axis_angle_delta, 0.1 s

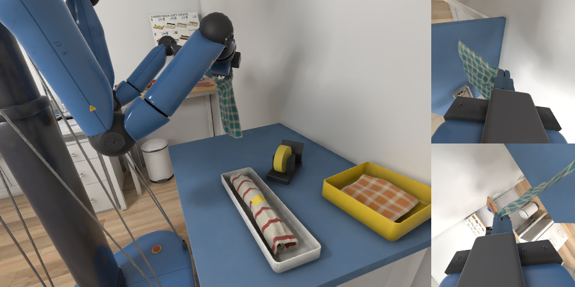R 480 21 305, 32 80 -50, -40 -36 -84, 2. L 484 223 267, 75 -29 -60, 63 2 78, 2. Base. Camera 275 -685 397, 18 89 -42, 97 -24 -10

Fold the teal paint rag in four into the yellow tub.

right position: -0.4 0.1 -0.5; rotation: 0.56 0.80 -0.19 7.7; gripper: 0.0
left position: -0.6 0.4 0.5; rotation: 0.97 0.22 0.08 3.2; gripper: 0.0
base: 0.0 0.0 0.0
